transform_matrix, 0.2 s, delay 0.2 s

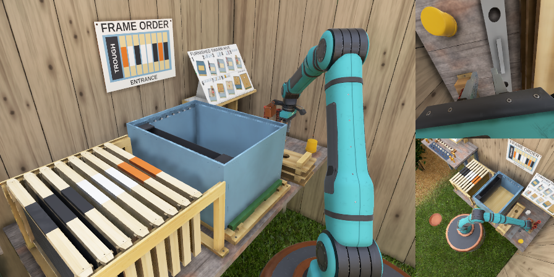R 466 -673 121, 0 0 -100, 10 99 0, 30. Base. Camera 95 644 716, 50 -75 -44, -83 -55 -1
matrix: -0.995 0.103 0.001 0.466 0.103 0.995 0.002 -0.673 0.000 0.002 -1.000 0.121; gripper: 0.030
base: 0.000 0.000 0.000

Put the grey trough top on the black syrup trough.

matrix: -0.995 0.103 0.000 0.472 0.103 0.995 0.002 -0.626 0.000 0.002 -1.000 0.078
